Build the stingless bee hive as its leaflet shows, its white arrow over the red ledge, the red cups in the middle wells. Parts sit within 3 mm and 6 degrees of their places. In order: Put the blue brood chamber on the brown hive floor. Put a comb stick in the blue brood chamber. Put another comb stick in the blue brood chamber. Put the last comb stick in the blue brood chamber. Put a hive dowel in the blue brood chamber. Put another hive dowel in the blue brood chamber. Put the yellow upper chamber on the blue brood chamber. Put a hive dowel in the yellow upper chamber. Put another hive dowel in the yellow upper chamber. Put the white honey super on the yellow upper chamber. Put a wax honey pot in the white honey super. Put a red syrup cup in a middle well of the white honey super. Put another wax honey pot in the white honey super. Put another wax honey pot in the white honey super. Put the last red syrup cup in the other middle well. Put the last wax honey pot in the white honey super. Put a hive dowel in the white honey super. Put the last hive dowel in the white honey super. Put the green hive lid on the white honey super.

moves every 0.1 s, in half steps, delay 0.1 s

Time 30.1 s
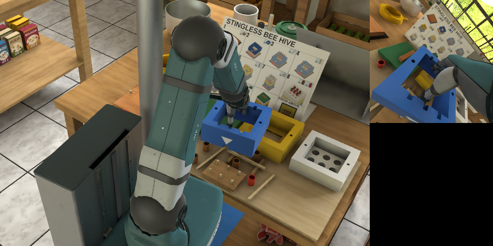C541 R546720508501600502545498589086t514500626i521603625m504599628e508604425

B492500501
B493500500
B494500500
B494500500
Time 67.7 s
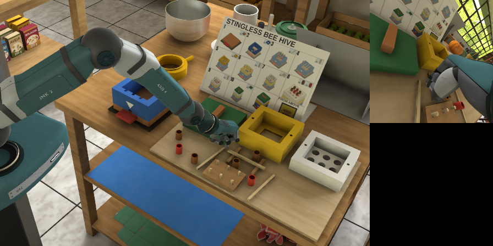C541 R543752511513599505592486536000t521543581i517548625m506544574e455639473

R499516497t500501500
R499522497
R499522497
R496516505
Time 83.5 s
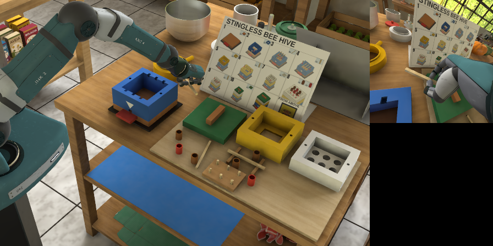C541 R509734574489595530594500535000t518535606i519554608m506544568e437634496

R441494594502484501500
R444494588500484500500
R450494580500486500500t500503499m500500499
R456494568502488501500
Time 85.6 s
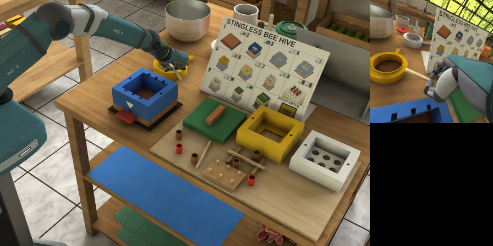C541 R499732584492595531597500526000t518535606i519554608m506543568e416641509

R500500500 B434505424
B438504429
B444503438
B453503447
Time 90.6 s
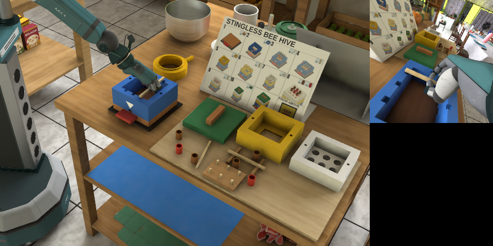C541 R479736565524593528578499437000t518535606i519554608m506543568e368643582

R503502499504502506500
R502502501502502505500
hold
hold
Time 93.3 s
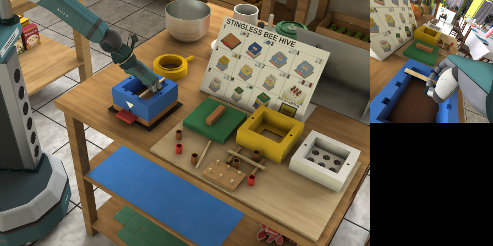C541 R479737565520593531576505435000t518535606i519554608m506544568e369645582

hold
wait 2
R500504500501500503500
R500506500
R500508500
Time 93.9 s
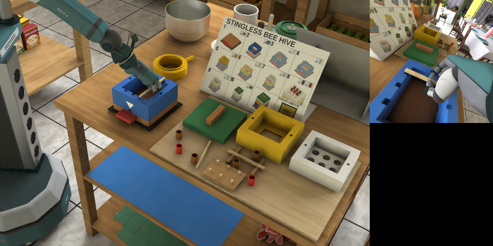C541 R480737565519593531576506435000t518535606i519554608m506544568e370646582

R499508502
R499510502
R498510499
R500500500
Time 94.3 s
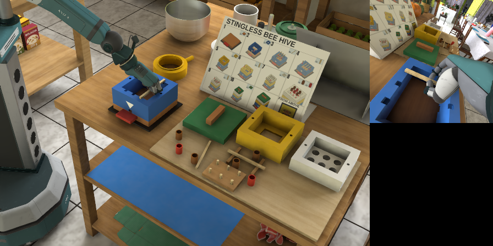C541 R480738565519593531576506435000t518535606i519554608m506544568e370647582

hold
R500500500
hold
hold
hold
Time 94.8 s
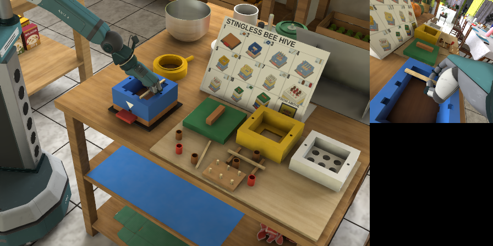C541 R480738565519593531576506435000t518535606i519554608m506544568e370646582

R498496499
R498492499
R500490500
R499490502
hold
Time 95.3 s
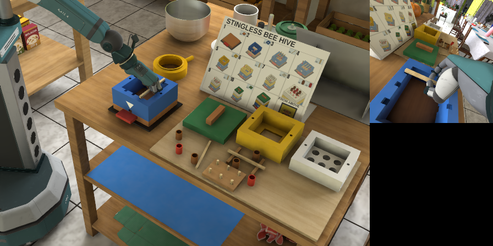C541 R480737565519593531576507435000t518535606i519554608m506544568e370646582

R500496500
hold
hold
hold
R500502500501500503500
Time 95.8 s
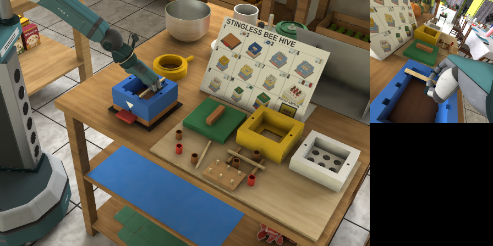C541 R480736565519593531576507435000t518535606i519554608m506544568e369645582

R500506500500500504500
R500508500
R500508500
R499510502500500500500
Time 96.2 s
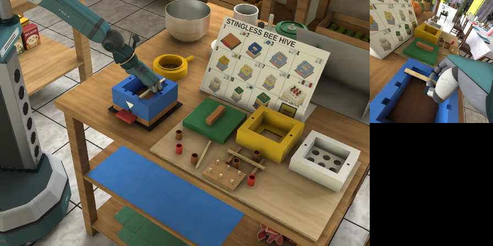C541 R480738565517593532576508435000t518535606i519554608m506544568e370647582

R499510502
R498512499
R497514501
R500500500500500500500
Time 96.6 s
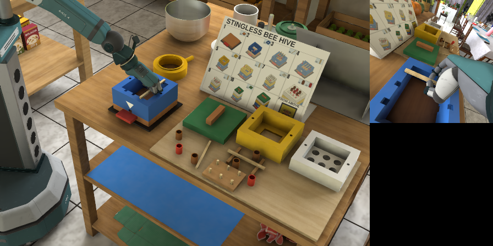C541 R480738565518593531576507435000t518535606i519553608m506544568e370647582

hold
hold
hold
hold
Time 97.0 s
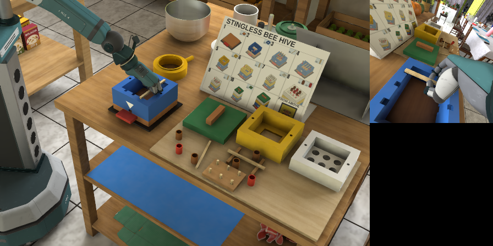C541 R480738565518593531576507435000t518535606i519554608m506544568e370647582

hold
R499502502501500503500t500502500i501497498
R496500503
hold
R498500504
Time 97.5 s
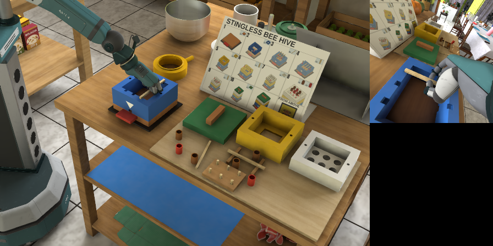C541 R479738565517593532576508435000t518534607i519554608m506544568e370647582

hold
R499502502
R500506500
R500508500
R499510502502502501500
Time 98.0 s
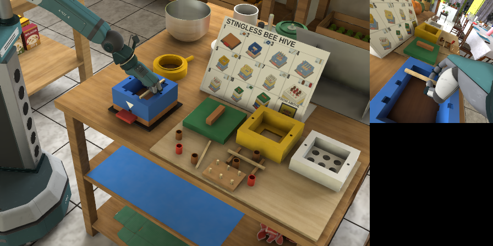C541 R479738565517593532576508435000t518534607i519553608m506544568e370647582

R500500500500500500500
hold
hold
hold
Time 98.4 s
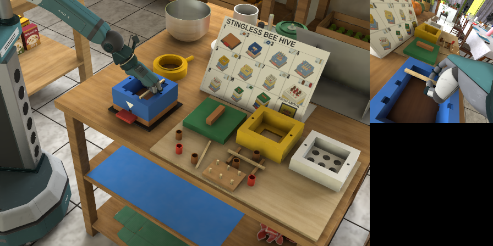C541 R479738565517593532576508435000t518534607i519553608m506544568e370647582

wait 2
R499502502502502501500t500503499
R499502502503502504500
hold
R502504501501500503500
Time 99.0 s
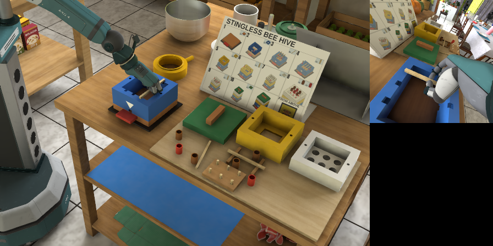C541 R479738565516593532575510435000t518534607i519554608m506544568e370647582

R502504501503500504500i500498498
hold
Ri500497498
R500506500t501504498m500500499
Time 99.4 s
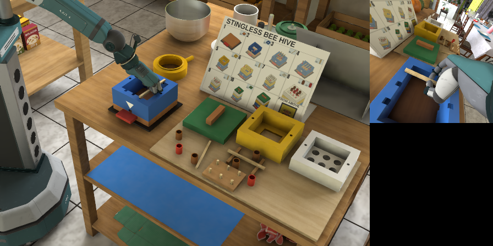C541 R479738565515593533575511435000t518534607i519553608m506544568e371648582

R500508500
R498510499
R498512499
R498514499
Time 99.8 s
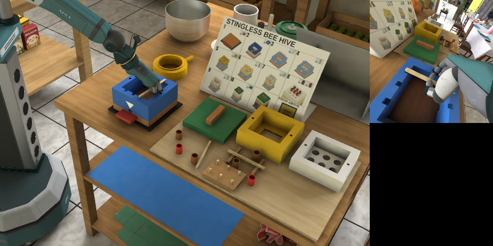C541 R480738565516593532575510435000t518534606i519553608m506544567e371648582

R500500500502500501500
hold
hold
hold
R500502500
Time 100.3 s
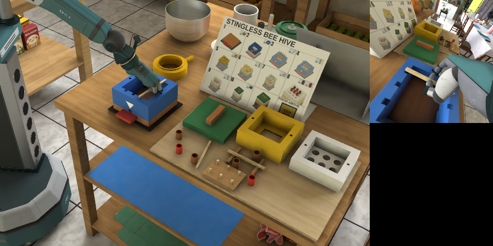C541 R480738565515593533575510435000t518535606i519553608m506544567e371648582

hold
R498500499
R498496499498498499500
R500494500496494498500
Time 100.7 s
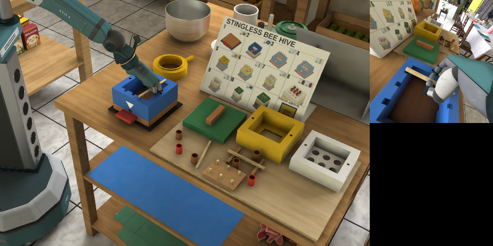C541 R479738565515593532575510435000t518535606i519554608m506544567e370647582

R499492502493492497500t500503499
R499494502493492497500i501498499
R499500502
R500504500m500500501
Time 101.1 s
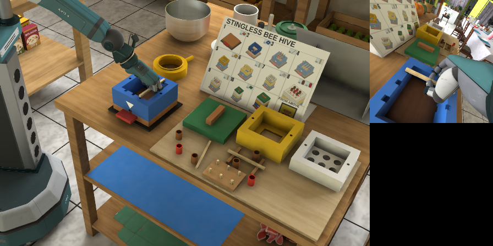C541 R479737565516594529578506438000t518535606i519554608m506544567e370646582

R500504500i500497498
R500502500
hold
hold
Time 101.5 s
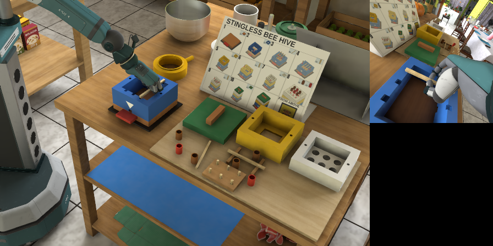C541 R479738565516594529578506438000t518535606i519554608m507544568e370647582

hold
R501500498
hold
R500502500
R500504500
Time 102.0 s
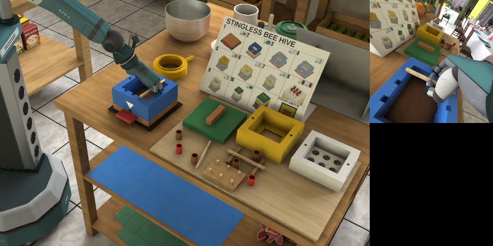C541 R480738565516594529578506438000t518535606i519554608m507544568e370647582

hold
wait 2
R499502502
R496502503
R496504503
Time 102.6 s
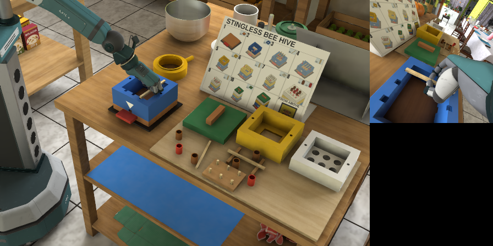C541 R480738565516594529578506438000t518535606i519554608m507544568e370647582

R499506502500500500500
R499508502
R499510502
R499512502
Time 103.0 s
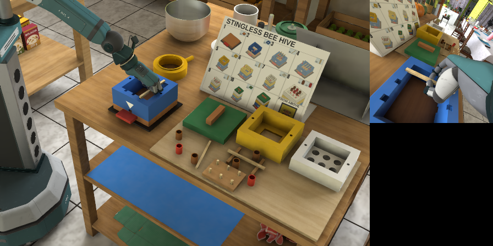C541 R479738565516594529579505438000t518535606i519554608m507544568e370647582

R500500500500500500500
Rm500500499
hold
hold
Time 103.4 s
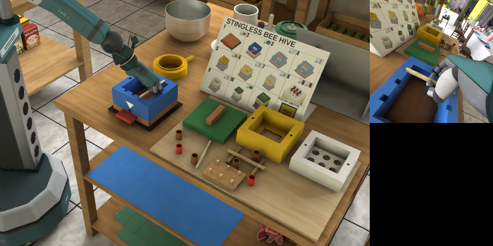C541 R479738565517594529579505438000t518535606i519554608m507544567e370647582

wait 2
R500500504
R499500506
R499502506t500502500
R499504502
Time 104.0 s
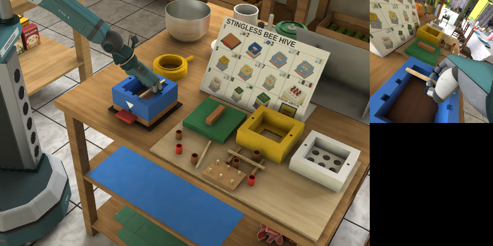C541 R479738565517594529579505438000t518535606i519554608m507544567e370647582

R500506500m500500501
R500508500499500502500
hold
hold
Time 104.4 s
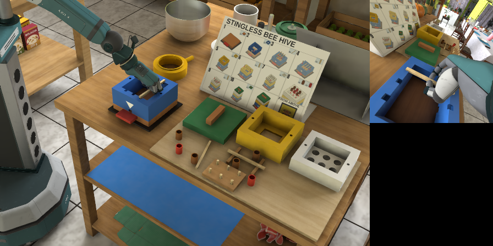C541 R479738565517594529579505439000t518534607i519554608m507543568e370647582

R499504502t500503499
R500502500t500504498m500501499
hold
R501502498
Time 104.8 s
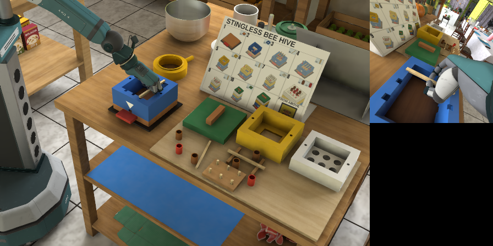C541 R479738565516594529579505439000t518534607i519554608m507544567e370647582

hold
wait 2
R500504500
R500506500
R500508500
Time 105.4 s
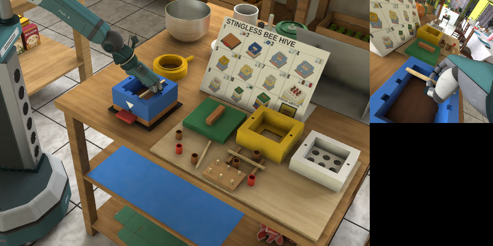C541 R480738565517594529579505439000t518535606i519553608m507544567e370647582

R500510500
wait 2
R500508500
R502504501t500503499i500498499
Rt500501500i500499500
Rt500499500i500501500
Rt500496501i500504500
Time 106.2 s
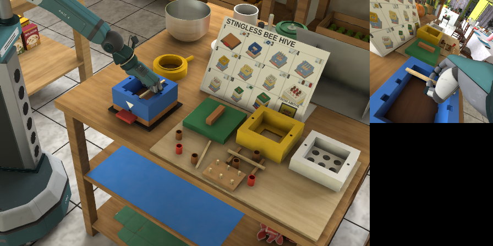C541 R480738565516594529579505439000t518534607i519553608m507544567e370647582

Rt500495501i499505500
hold
R500504500t500500499i499504501
Rt500502499i499504501
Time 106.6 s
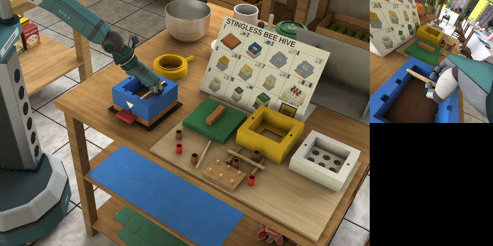C541 R480738565516594529579505439006t518529607i519556607m507544567e370647582

hold
Ri499504501
Rt500501500i499504502
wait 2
R500498500
R500492500
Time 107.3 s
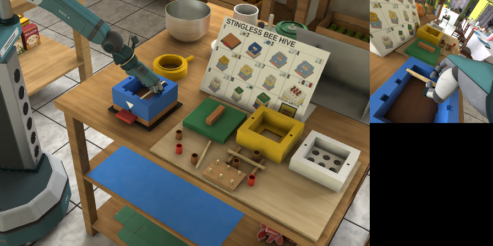C541 R480738565516594529579505439005t518532607i518559607m507544567e370647582

R502482501
R500472500t500498500i500504500m500499503
R501472485500502500500i500503499m500499505
R502478468499504497500m500500505
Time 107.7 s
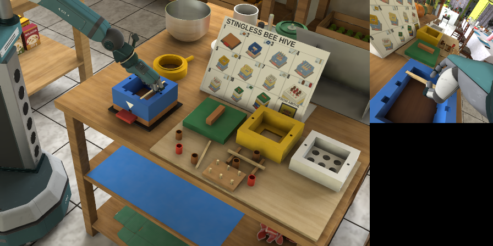C541 R480735565516594529579506438007t518531607i518563608m507544568e369645582

R507488450499506497500m500500504
R506494441498508495500m500500503
R506498443498508495500
R504500451498506495500
